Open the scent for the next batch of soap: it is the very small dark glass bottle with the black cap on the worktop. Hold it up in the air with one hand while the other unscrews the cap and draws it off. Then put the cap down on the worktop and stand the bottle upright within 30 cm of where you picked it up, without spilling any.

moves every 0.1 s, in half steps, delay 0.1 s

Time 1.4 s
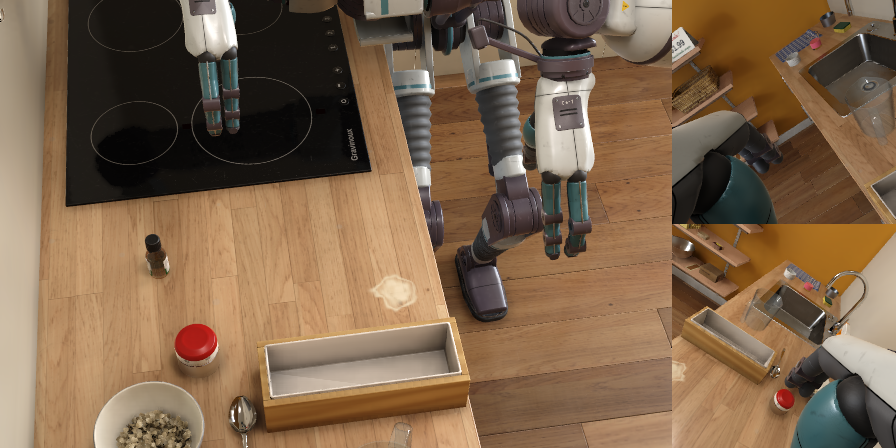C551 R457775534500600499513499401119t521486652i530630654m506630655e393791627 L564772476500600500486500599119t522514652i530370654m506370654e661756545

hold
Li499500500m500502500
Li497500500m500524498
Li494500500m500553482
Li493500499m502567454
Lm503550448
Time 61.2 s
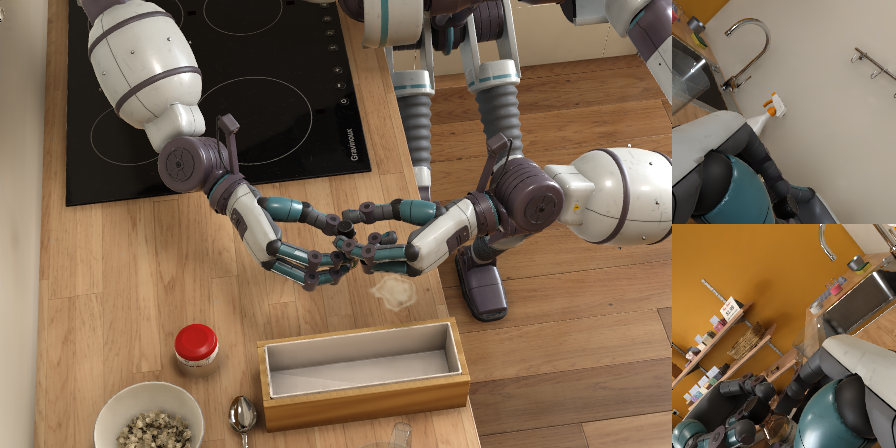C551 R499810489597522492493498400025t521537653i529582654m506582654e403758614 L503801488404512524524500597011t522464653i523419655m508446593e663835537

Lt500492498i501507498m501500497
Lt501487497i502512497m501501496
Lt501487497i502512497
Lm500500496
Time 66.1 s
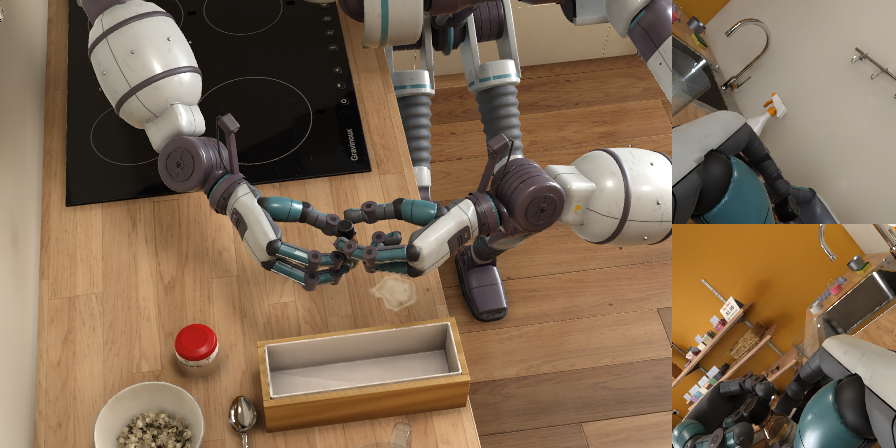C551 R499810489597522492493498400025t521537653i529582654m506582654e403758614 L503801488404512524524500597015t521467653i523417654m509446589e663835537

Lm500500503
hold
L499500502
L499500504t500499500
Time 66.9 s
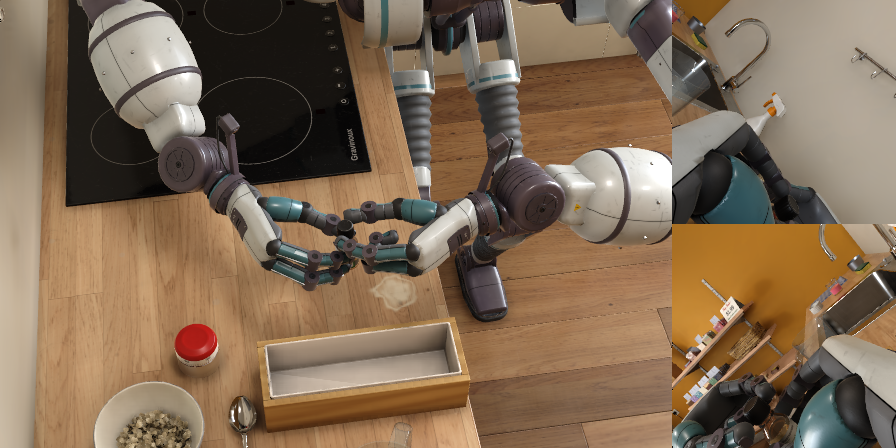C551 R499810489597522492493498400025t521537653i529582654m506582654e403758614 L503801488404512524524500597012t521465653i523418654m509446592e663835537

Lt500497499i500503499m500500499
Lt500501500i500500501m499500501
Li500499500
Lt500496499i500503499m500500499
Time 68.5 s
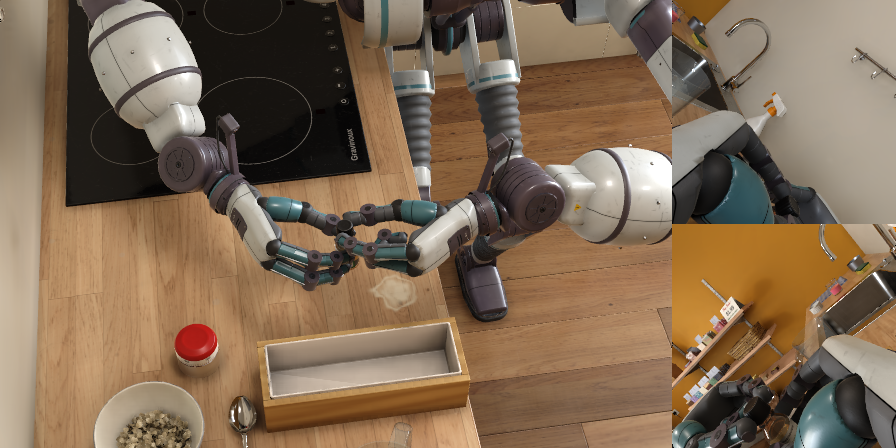C551 R499810489597522492493498400025t521537653i529582654m506583654e403758614 L503801488404512524524500597006t522461653i524422654m509446580e663835537

Lt500501500i500499500m500500502
hold
Lt500501500i500499500
Lt500501500
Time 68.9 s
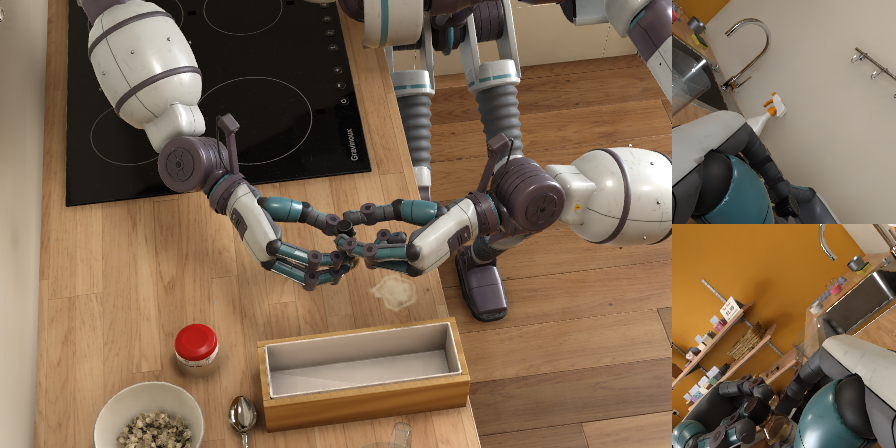C551 R499810489597522492493498400025t521537653i529582654m506582654e403758614 L503801488404512524524500597008t521462653i524421655m509446582e663835537

Lt500503500i500498500
hold
hold
Lt500502500m500500505
Li499499500m500500507
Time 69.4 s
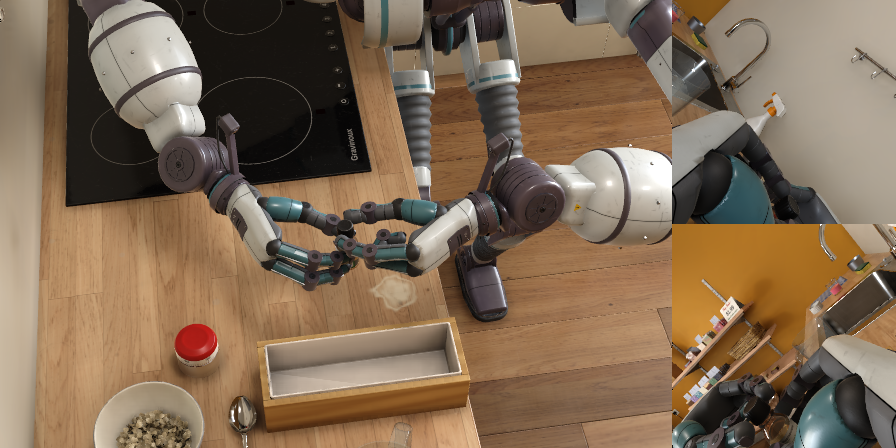C551 R499810489597522492493498400025t521537653i529582654m506582654e403758614 L503801488404512524524500597012t521465653i524419655m509446582e663835537

Lm500500508
L498500499i499499500m500500506
Lm500500503
Lm500499502
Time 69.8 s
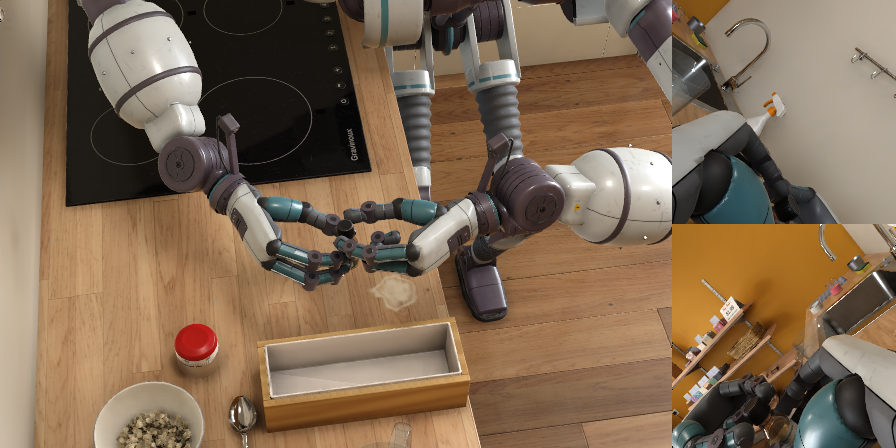C551 R499810489597522492493498400025t521537653i529582654m506582654e403758614 L503801488404512524524500597014t521466653i523418655m509446590e663835537

Lt500499500i500501500m500499502
Li500502500
Lt500497499i500504499m499500500
Lt500500501i500501500m500501500
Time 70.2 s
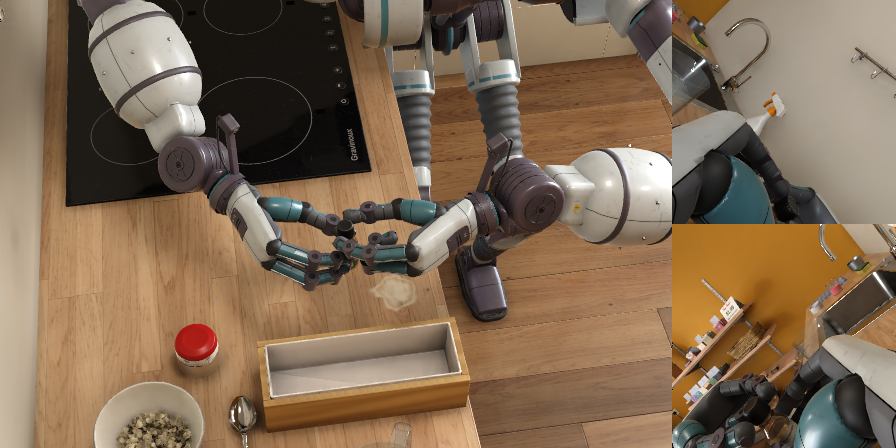C551 R499810489597522492493498400025t521537653i529582654m506582654e403758614 L503801488404512524524500597011t521465653i523420654m508445593e663835537

Lt500497500i500503500m500501500
Li500503500m500500499
Lt500499500i500500501m500499500
Lt500499500i500501500
Lt501494498i501506498m500500499
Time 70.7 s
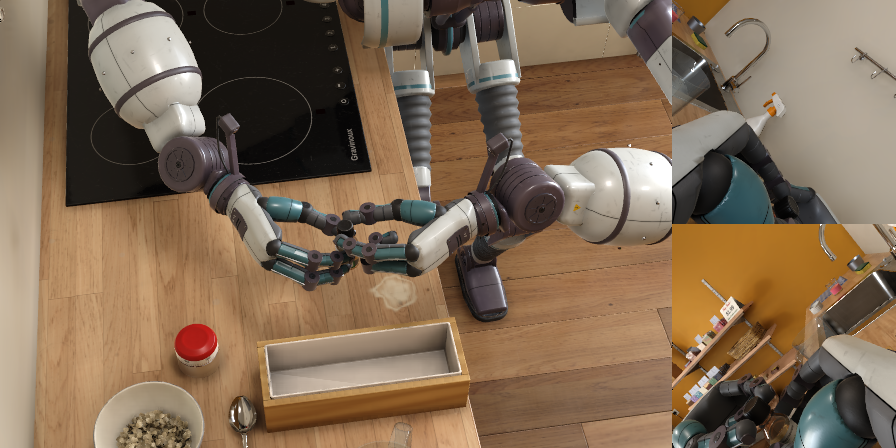C551 R499810489597522492493498400025t521537653i529582654m506582654e403758614 L503801488404512524524500597010t521464653i523420655m508445592e663835537

Lt501487497i502513496m500501496
Lt501487497i502513497
Lt501487497i502512497m500500496
Lm500500496
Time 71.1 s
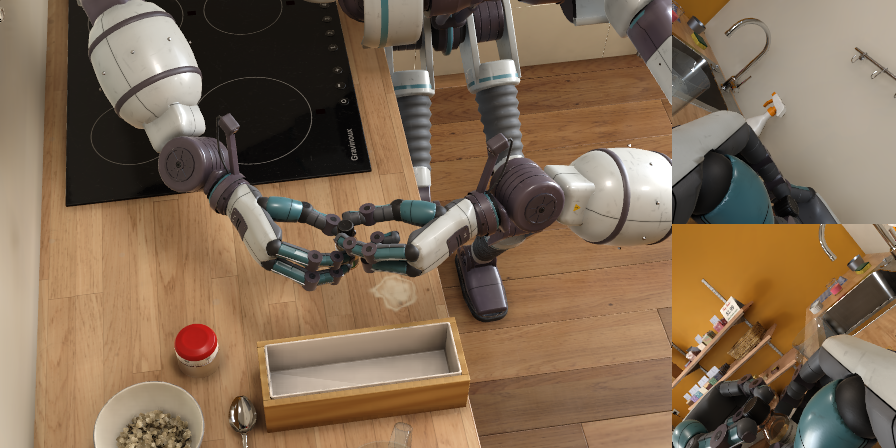C551 R499810489597522492493498400025t521537653i529582654m506583654e403758614 L503801488404512524525500597006t521461653i524423655m509446588e663835537

Li502512496m500500496
Lm500500496
hold
Lt501487496m500500496
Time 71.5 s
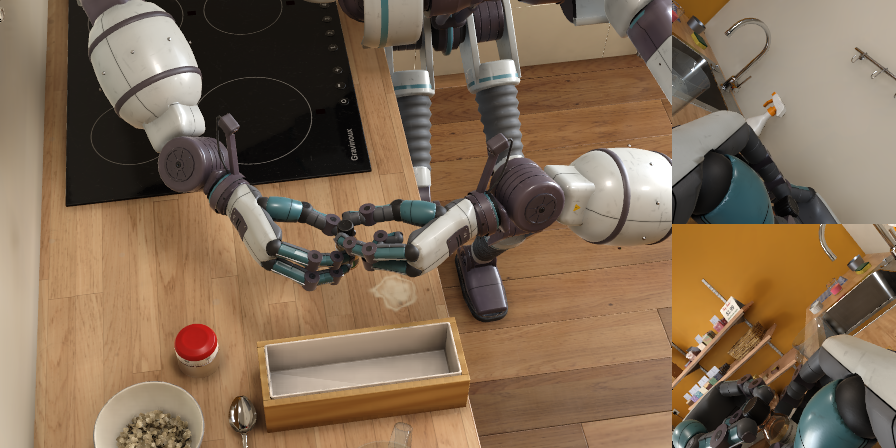C551 R499810489597522492493498400025t521537653i529582654m506583654e403758614 L503801488404512524525500597006t521462653i524423654m509446584e663835537

Rt503524493i501484495m500490496 Lt501483495i502516495
Rt504532489i500478493m500487495 Lt503472490i504527490m500499497
Rt504533487i500477492m500486494 Lt504465486i506534485
Rt504534487i499476492m501485494 Lt505464485m500499498
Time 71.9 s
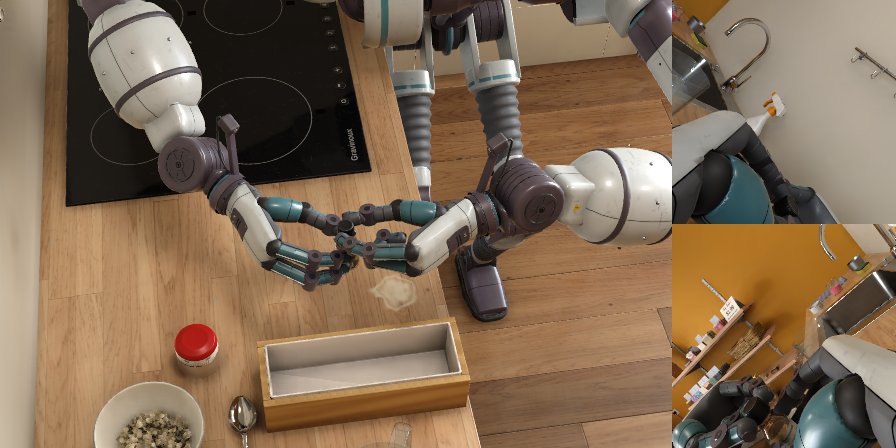C551 R499810489597522492493498400024t521537653i530581654m505582654e403758614 L503801488404512524525500597006t521461653i524424654m509445580e663835537

L499500502500498500500t505464485i507535484
L500502506500484500500e476560508
L501502509498470499500
L501500509500460500500
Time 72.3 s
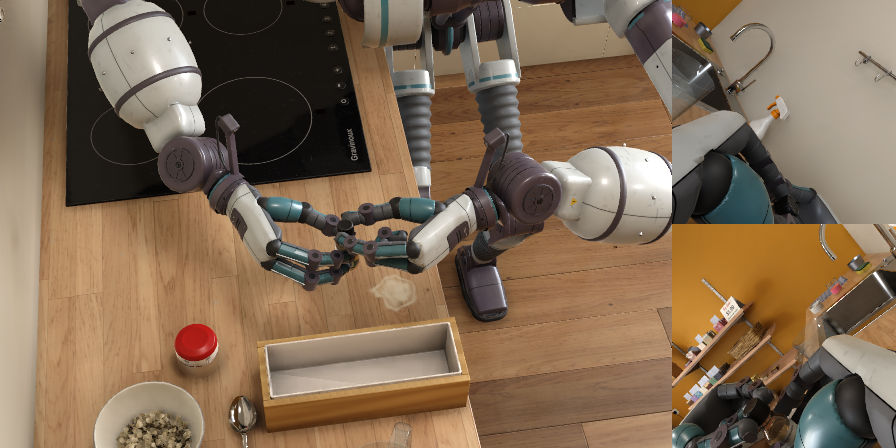C551 R499810489597522493493498400024t520537653i530581654m506582654e403758613 L503802489402513515515500599005t521460652i524424654m509445579e659845538

L499498508500458500500
L497500509499458502500
L497500509499458502500e430556504
L497500508500456500500e428540499
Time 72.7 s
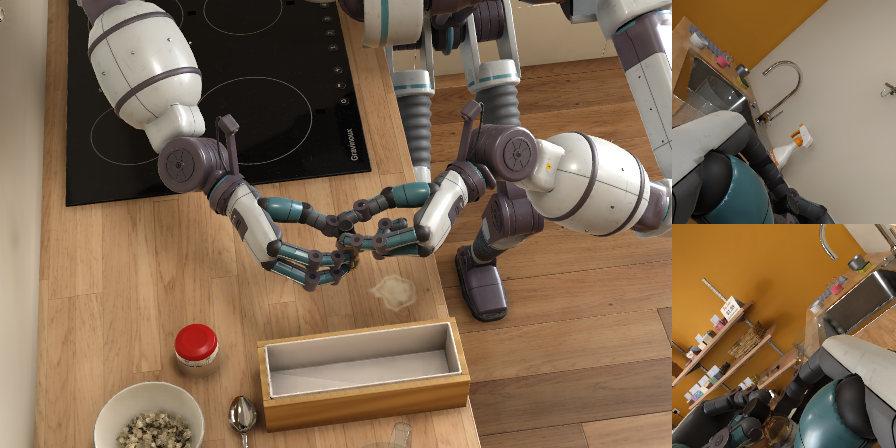C551 R499810489597522493493498400024t520537652i530582654m506583654e403758613 L503802489402512486486500599004t520459652i523423655m509445579e646859540

R500498500 L497500508500458500500e427530496
Rt507533488 L498500506500470500500t506468487i507537483e448518498
hold
hold
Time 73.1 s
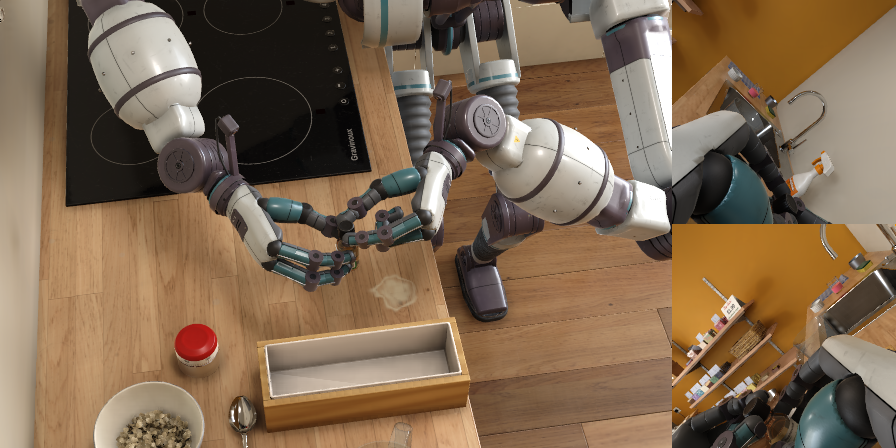C551 R499810489597522493494498400024t520538652i530582655m506583655e404757613 L503801490406513468467500595003t519457651i524421655m509445579e637863540

R500500500
L501500498498496499500
L497500501498482499500
L496502505500468500500
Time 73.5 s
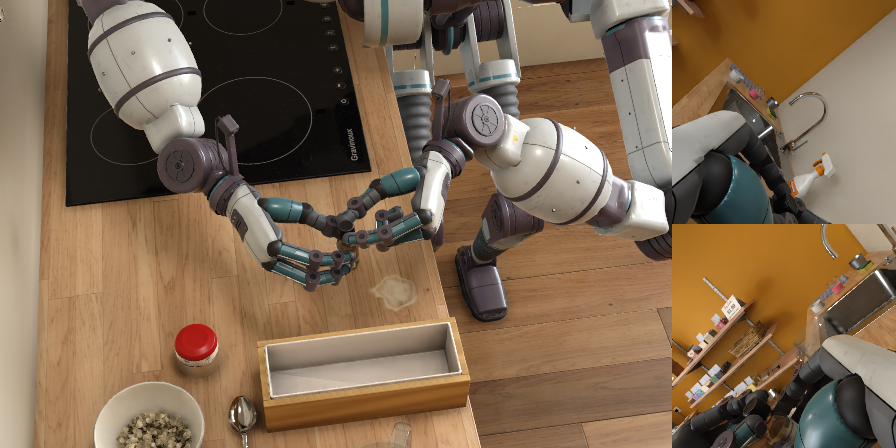C551 R499810489597522493494498400024t520538652i530583655m506583655e404757613 L503801490407513466466500594003t520457651i524421655m509445579e636863540

L496500505500472500500e449506494
R497500501 Lt507470488
R500498500
L502500501
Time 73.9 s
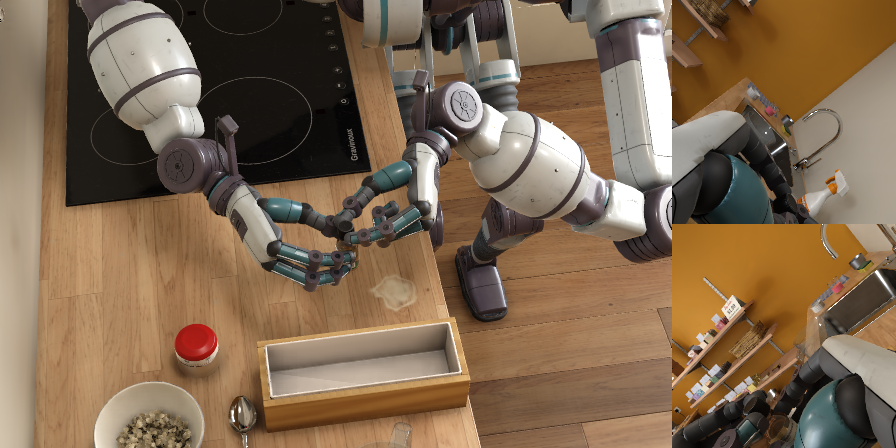C551 R499810489597522493494498400024t521538652i530583655m506583655e404758613 L503801490412513454453499588004t521457651i524421655m509445579e628864539

L500500500498496499500i507539482
L497502503498482499500
L496500505500470500500i507538482e443496492
Rt507532488i499474490 L493500506500474500500
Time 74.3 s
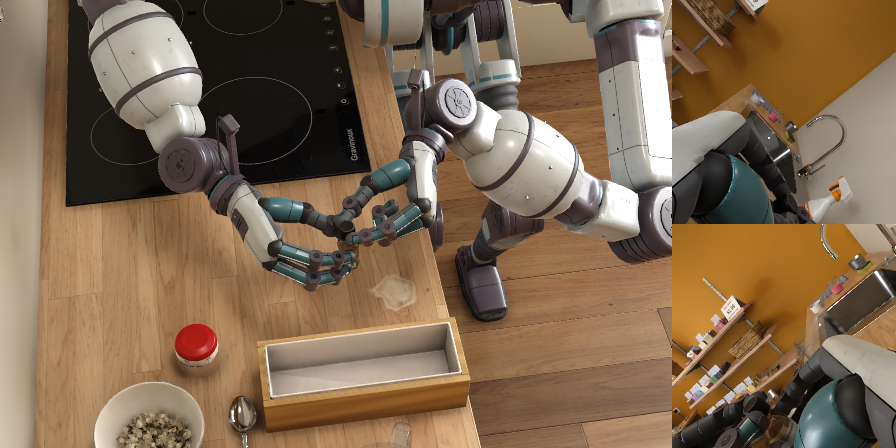C551 R499810489597522493493498400024t521538653i530582655m506582654e404758613 L503801490417512445445500583004t521458652i523422655m509445579e623864539

R497498501
L500502500
Rt505535487i500476491m500487495 L502502501
R501500498t504533488i501478492m500489495 Lt505469488i507535484
